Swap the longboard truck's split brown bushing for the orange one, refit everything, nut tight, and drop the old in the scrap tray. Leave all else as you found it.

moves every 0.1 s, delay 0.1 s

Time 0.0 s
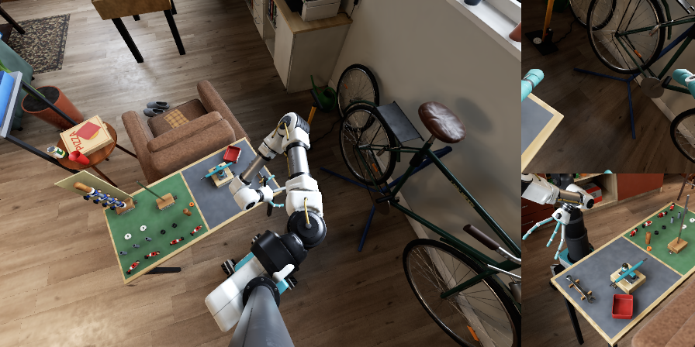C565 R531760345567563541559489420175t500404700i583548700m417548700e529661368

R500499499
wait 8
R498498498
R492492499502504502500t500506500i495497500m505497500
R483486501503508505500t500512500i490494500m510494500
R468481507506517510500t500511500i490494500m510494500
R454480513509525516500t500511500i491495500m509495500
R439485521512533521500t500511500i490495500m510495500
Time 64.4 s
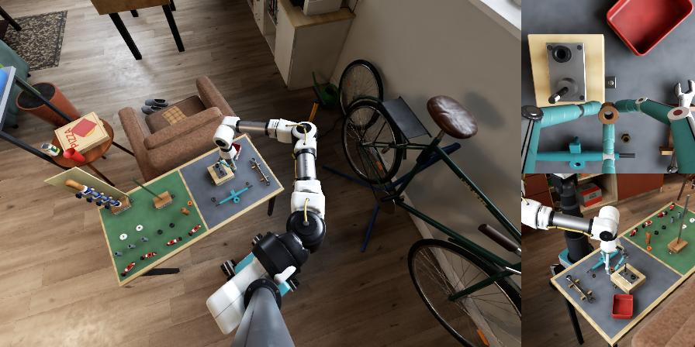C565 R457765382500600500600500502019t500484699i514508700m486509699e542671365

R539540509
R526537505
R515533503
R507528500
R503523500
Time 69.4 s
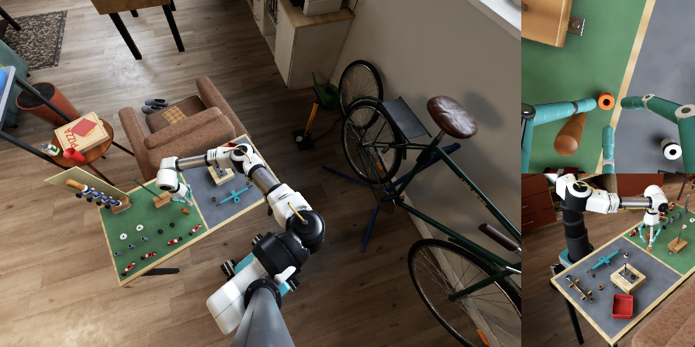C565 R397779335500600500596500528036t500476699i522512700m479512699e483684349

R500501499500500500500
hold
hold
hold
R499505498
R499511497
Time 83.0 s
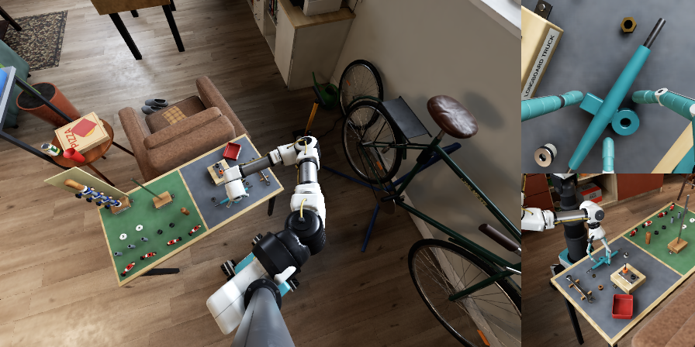C565 R461787344486597522549526417070t500457699i535520699m465521699e548687360

Ri496498500m504498500
Ri496498500m504498500
Ri496498500m504498500
Ri496498500m504498500
Ri496498500m503498500
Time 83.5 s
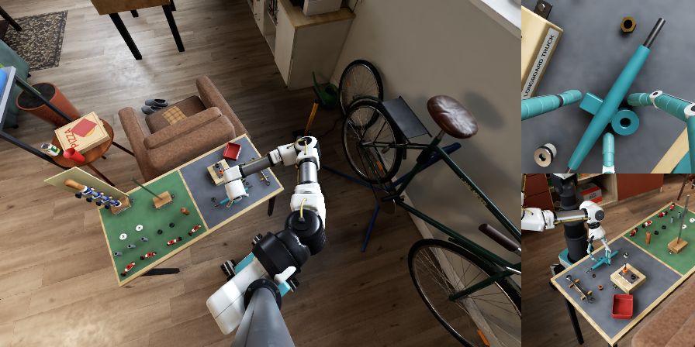C565 R461787344486597522549526417062t500456699i529517699m471517699e548687360

Ri496498500m503498500
Ri496497500m503498500
Ri496497500m503498500
Ri496498500m503498500
Ri496498500m503498500
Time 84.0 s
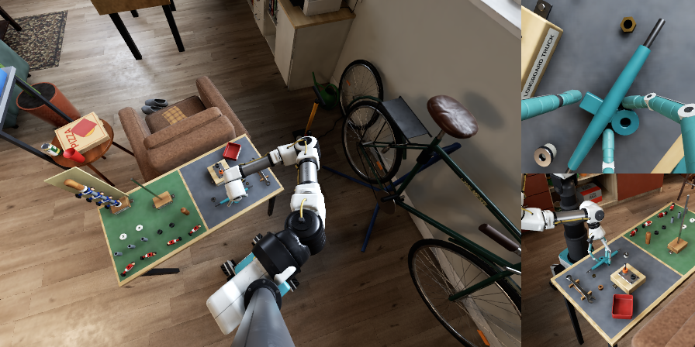C565 R461787344486597522549526417053t500456699i523513699m475514699e548687360

Ri496498500m503498500
Ri496498500m503498500
Ri496497500m503498500
Ri496497500m503498500
Ri500499500m504498500
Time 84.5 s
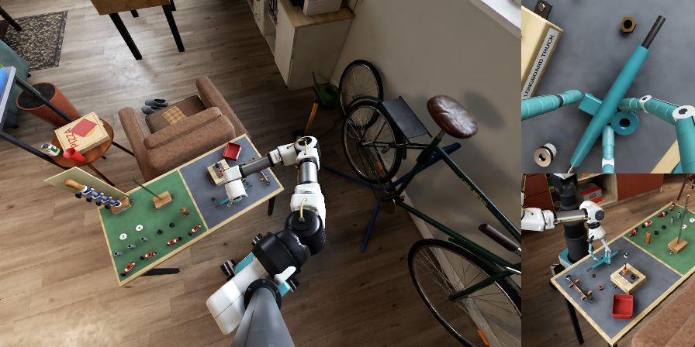C565 R461787344486597522549526417046t500456699i518510700m479512699e548687360

Ri501500500m504498500
Rt500501500i498499499m502500499
Rt500512498i484491494m514492495
Rt500524496i471484488m527485489
Rt500530493i464480483m534480484
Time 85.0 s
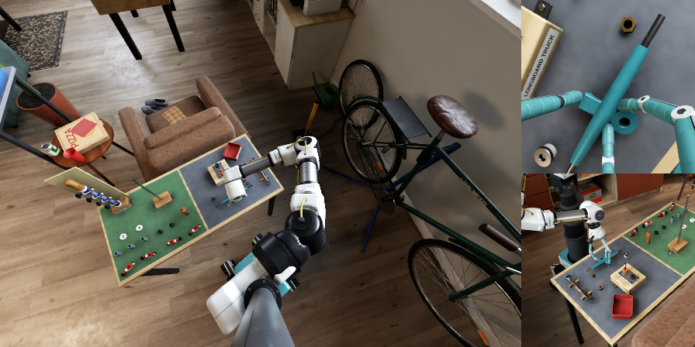C565 R461787344486597522549526417040t500458699i515509699m483510699e548687360

Ri467480483
R500497498
R500489498i468479484
R500479499i468478484
R499464500
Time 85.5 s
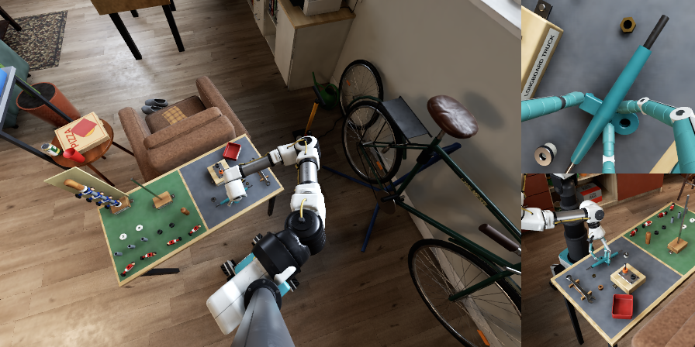C565 R461786343486597522549526417037t500460698i514509698m484510698e548687360

R498451503499500500500
R493444509497500499500
R488444518495500497500
R482449528493500495500e492474508
R477456536490500493500i469477483e483478508
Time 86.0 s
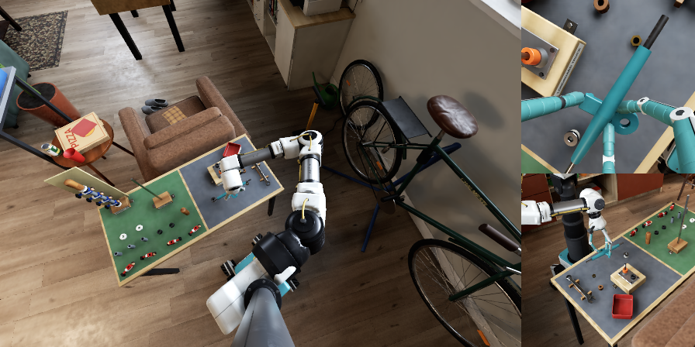C565 R459770346487597520550524416037t500460698i514509699m484510698e549680362

R473462542488499492500e477481508
R470467546487499492500
R469472549489500493500
R468478550492500495500
R468485550495500497500
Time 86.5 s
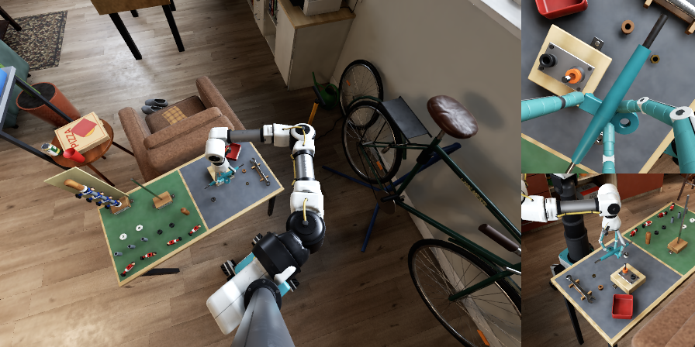C565 R449755363498600503552504414037t500460698i514509698m484510698e540673365

R468492549
R473504543
R479513534
R487519521501500500500i469476484m531480485
R494519510
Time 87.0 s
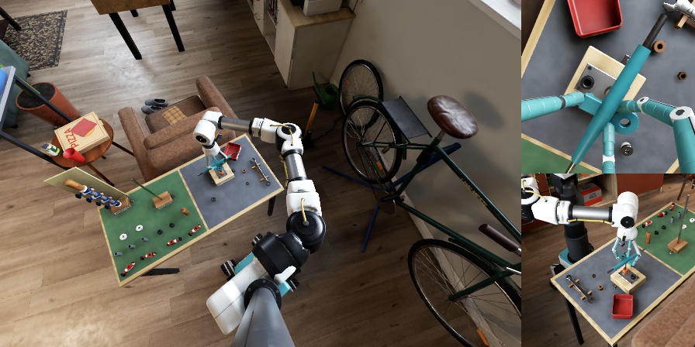C565 R438755381500600499552499414037t500460698i514509698m484510698e526673365

R498513503
hold
R500501499
R500499498
hold
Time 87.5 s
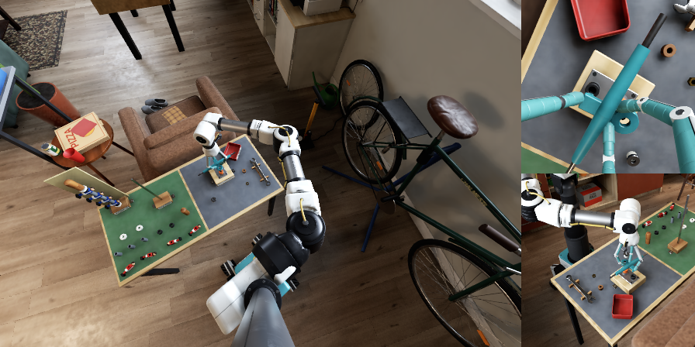C565 R437760383500600500552499414037t500460698i514509699m485510698e524675364

hold
R501499499498501503500
R501499500496502505500
R502500501494502507500i469475483m530479485
R502499501494502508500
R502499500495502506500
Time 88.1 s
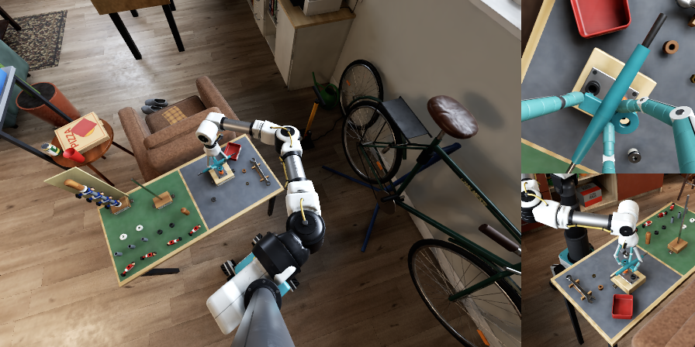C565 R437760383496600496550499414037t500460698i514508699m485510698e526676364

hold
hold
hold
hold
R500501498
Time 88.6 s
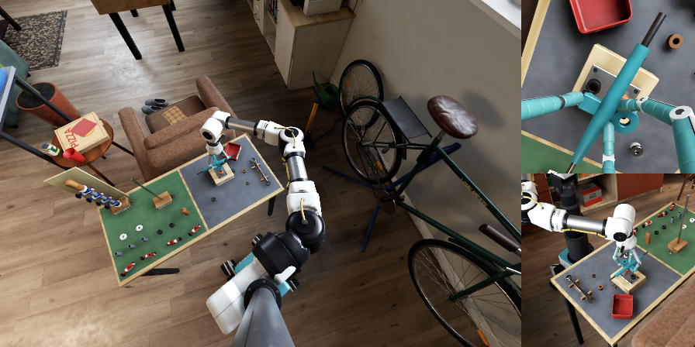C565 R437761383491599492549497413037t500459698i515508699m485509698e529678364

R500503498
R500506498500501500500
R500507498i470476483m528479485
R500509498
R500510498
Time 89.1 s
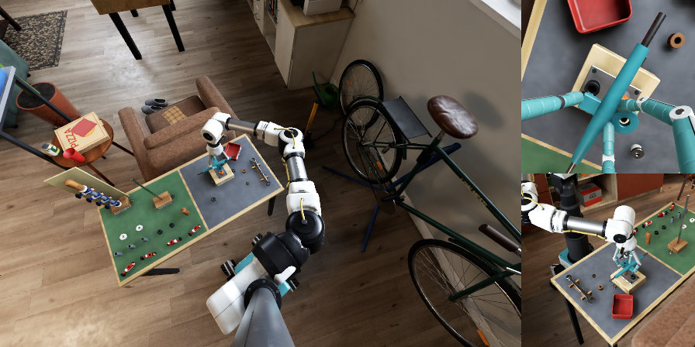C565 R437763383491599492548497413037t500459698i515508698m485509698e529679364

R500512498
R500513499
R500513499
R500512499
R500510499
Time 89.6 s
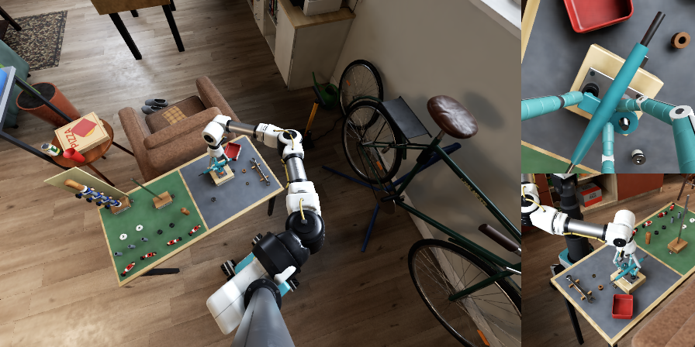C565 R437768383491599492548497412037t500458698i515507698m485508698e528681363

R500510499
R500509499
R500508498
R500506498
Ri471477485m527480487
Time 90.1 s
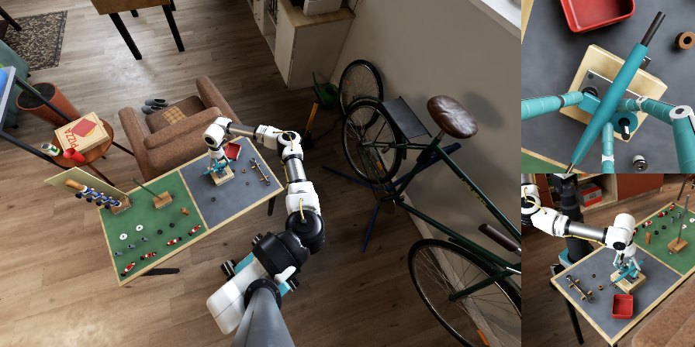C565 R437771383491599492548497412037t500458698i515507698m485508698e528682363

hold
hold
R500498499
hold
hold
hold
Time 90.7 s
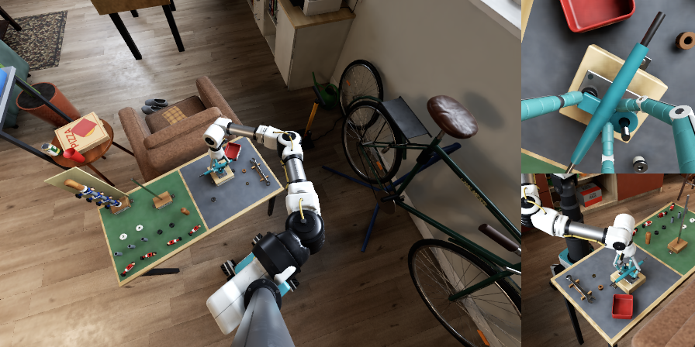C565 R437772383491599492548497412037t500458698i515507698m485508698e528683363

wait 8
Rt500524495i477481488m521483490
R500500499t500509499i491492497m508493497
R500502499t500499500i501500500m499500500
Rt500499500i501501500m499501500
Rt500499500i501501500m499501500
Rt500498500i502501500m498501500
Rt500495500i506503500m494503500
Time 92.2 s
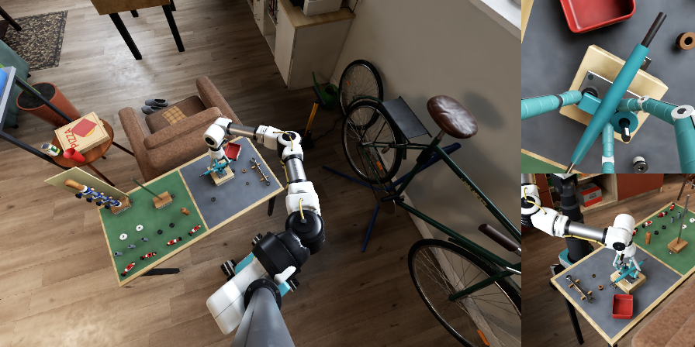C565 R437772383491599492548497412042t500456698i516508698m483510698e528683363

Rt500490501i518510501m482510501
Rt500493501i522514501m476514501
Rt500498501i514509501m484510501
Rt500503500m496503500
Rt500504500m502499500
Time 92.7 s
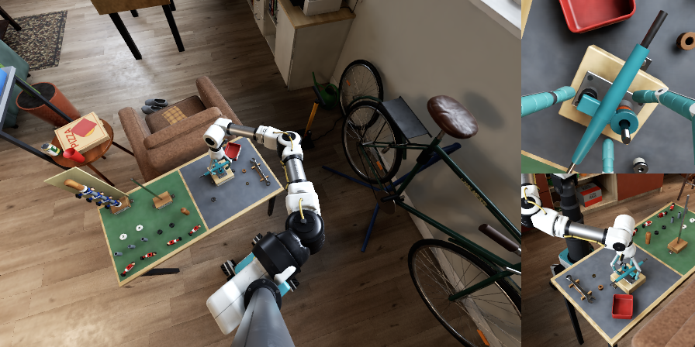C565 R438772383491599492548497412082t500447699i538521700m460523699e528683363

Rt500504500i499500500
R500493498t500504501
R500486499t500504500
R499480499t500504500
R498477501501499499500
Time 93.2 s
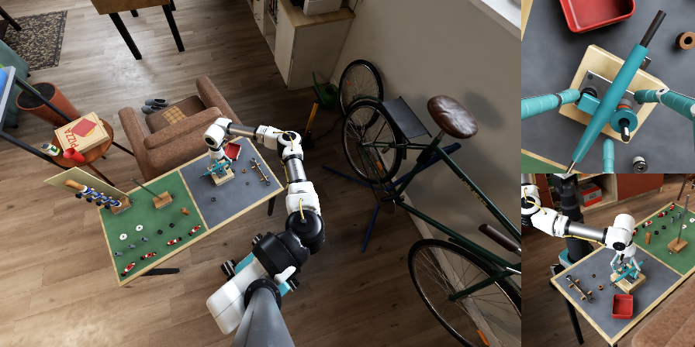C565 R438772383491599492548497412077t500453700i538522700m462522699e528682363

R494481505503498497500
R490487509505497494500t500501500
R488495511506497493500
R488500512506497493500
R492505508505498495500
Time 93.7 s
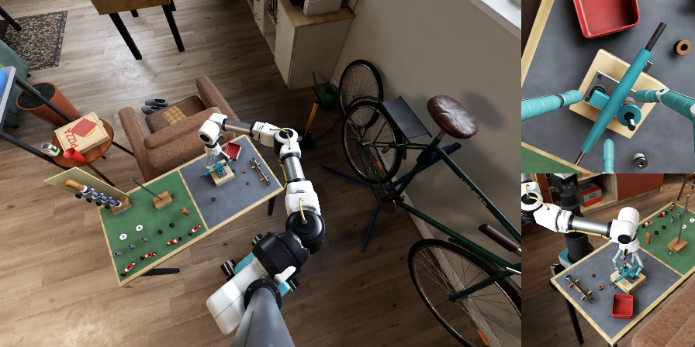C565 R435765386495600496550499414075t500456700i538522700m462522699e523679363

R496506504
R499507501
R500507500
R500506499
Rm501499501
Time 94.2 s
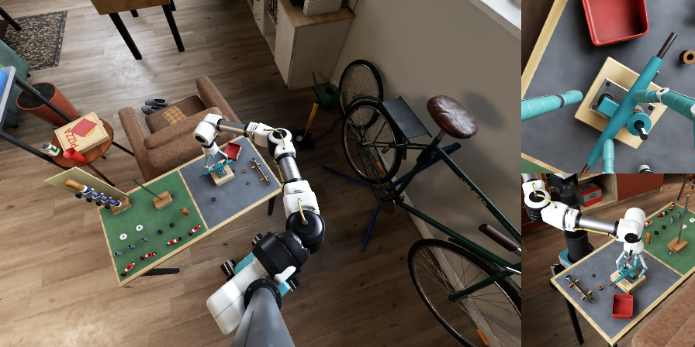C565 R434767388500600500552500414075t500457700i538522699m462522699e518679363

hold
hold
R501499499t500497500i502501501m498500501
R501492499i503501501
R501484497m497501501
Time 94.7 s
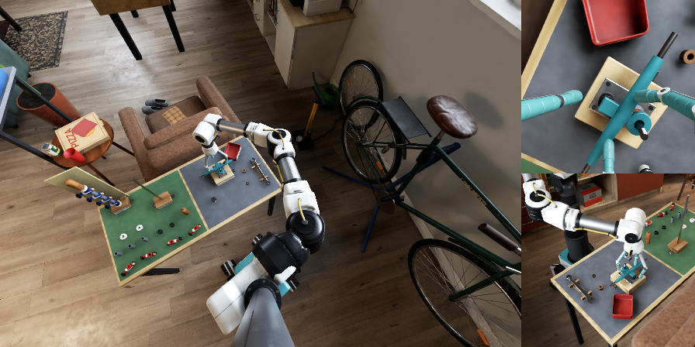C565 R434767389500600499552499414075t500456700i538522699m462522699e517679364

R502477493
R504476486m499500500
R506480479i500500499m500500499
R506486478
R505490481
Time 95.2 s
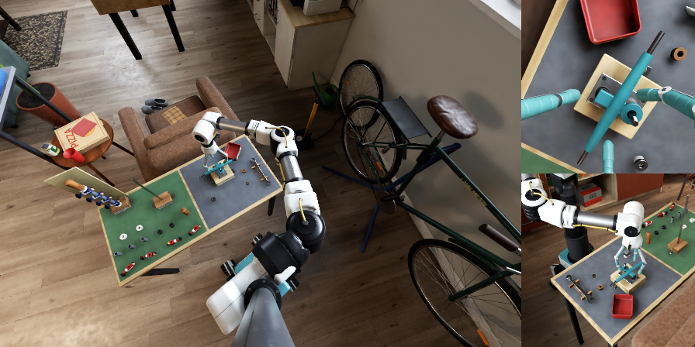C565 R435761385500600500552500414080t500454700i541523700m459523700e521676364

R503494488
hold
R500498496
hold
hold
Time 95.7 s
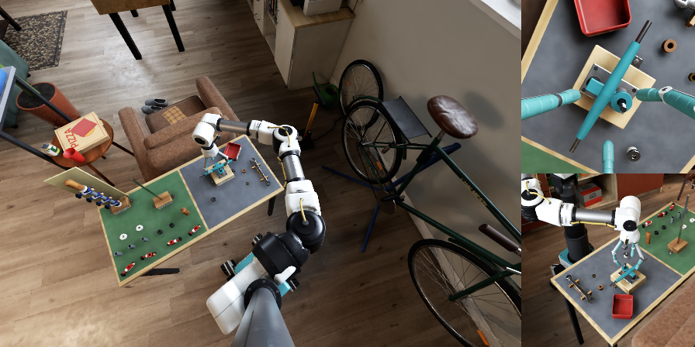C565 R436759381500600500552500414080t500454700i540523699m460523699e523675364

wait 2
Rt500492502i506504502m494504502
Rt500476503i520512503m480512503
Rt500464502i533519502m467519502
Rt500467498i533519498m467519498
Rt500476497i521512497m479512497
hold
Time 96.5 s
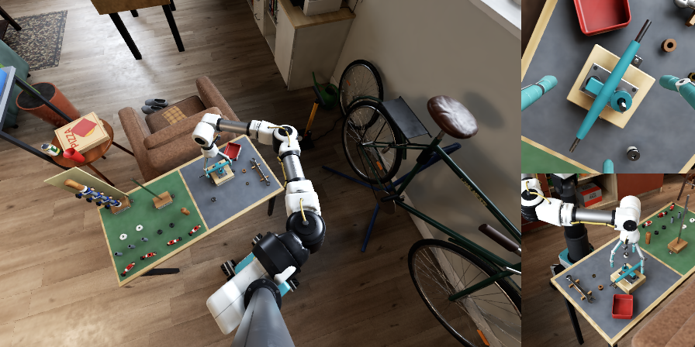C565 R436759381500600500552500414158t500415702i574543702m425543702e523675364

hold
hold
R498499490t500503500i498499500m502499500
R496500482500498500500t500509500i493496500m507496500
R494502473500495500500t500511500i490494500m509495500
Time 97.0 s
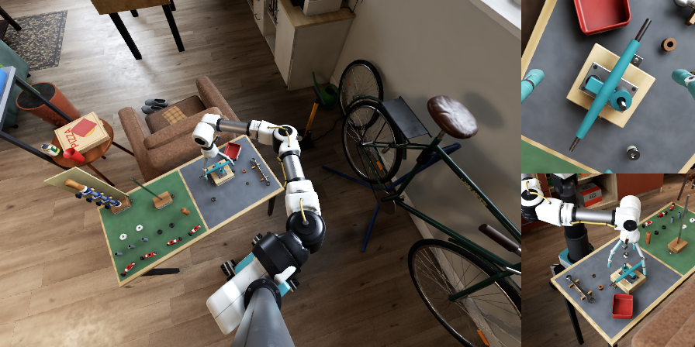C565 R436759380500600500552500415175t500406700i581547700m419547700e523675364

R494504469500490500500t500511499i491495499m509495499
R494506466500485500500t500510499i491495499m509495499
R495508466500480500500t500511500i490494500m509495500
R496510466500476500500t500513500i489494500m510494500
R496511466500474500500t500513500i489494500m511494500
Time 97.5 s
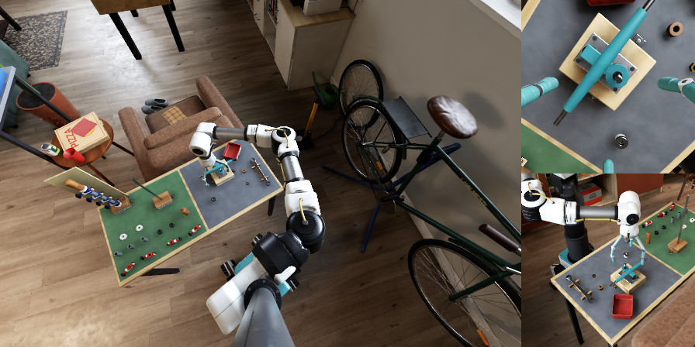C565 R433761368500600500566500425136t500426700i564537699m435538700e522677364

R496511466500472500500t500512500i489494500m510494500
R496511466500472500500t500512500i489494500m510494500
R496510466500472500500t500512500i489494500m510494500
R496510466500472500500t500512500i489494500m510494500
R497511467500472500500t500512500i490494500m510494500
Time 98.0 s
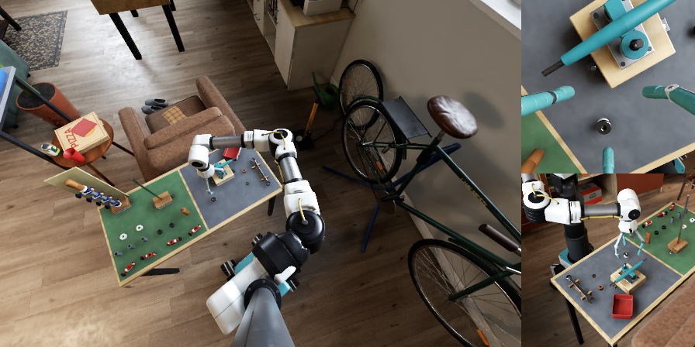C565 R432766356500600500587500451098t500445699i548528699m450529699e520679363

R497513468500473500500t500512490i490494491m510494497
R497517470500475500500t500512479i490494481m510494488
R497520472500477500500t500512471i490494471m510494478
R498524476500480500500t500511480i491495479m510494473
R498527480500484500500t500504491i498498489m508495482
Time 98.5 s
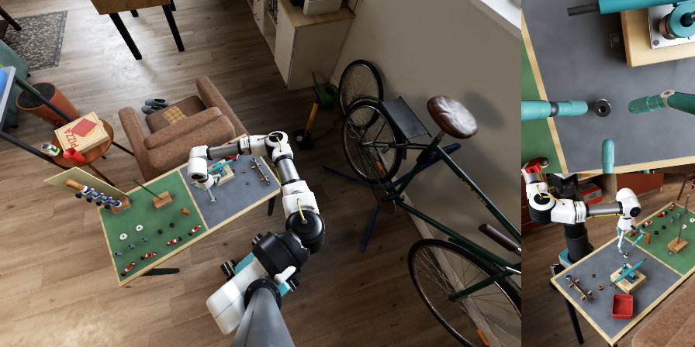C565 R431772344500600500599500488050t500470672i526515673m471516681e516682362

R498529485500488500500t500502499i498499498m502499492
R499531490500492500500t500501500i498499500m502499499
R500529494t500503499i497498499m503498499
R500525497t500501500i499499500m501500500
R500516498
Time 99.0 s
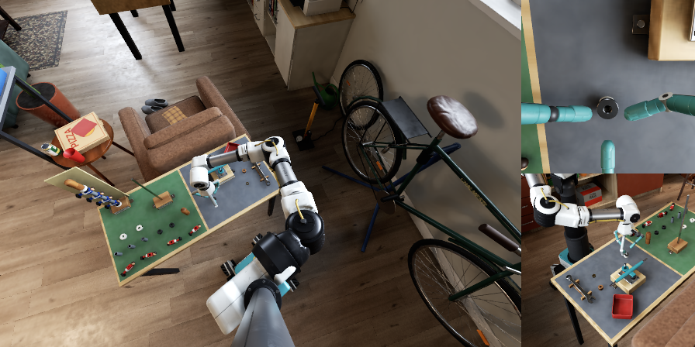C565 R430784339500600500600500502038t500475667i522513667m478512667e514688360

hold
hold
hold
hold
R500507498
R499514498
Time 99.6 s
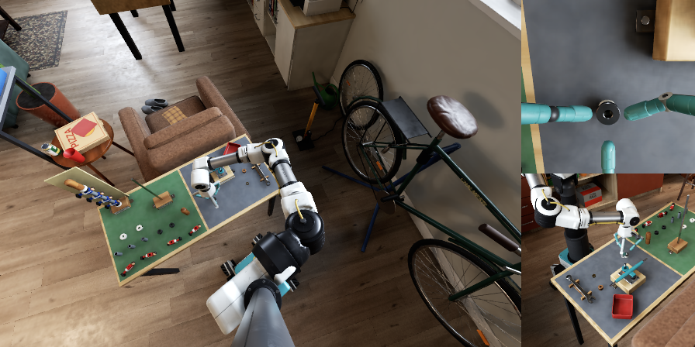C565 R430787339500600500600500502039t500474668i522513668m477513668e513690359

R499519498
R500520499
R500519499
R500517499
R500512499
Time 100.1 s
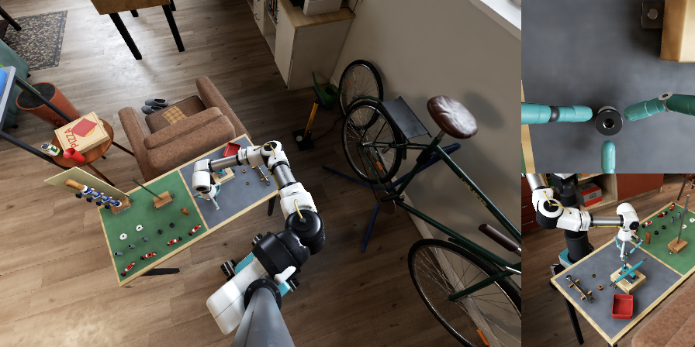C565 R430794339500600500600500502039t500474668i522513668m477513668e512693357

hold
hold
hold
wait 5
Rt500505500i495498500m504497500
hold
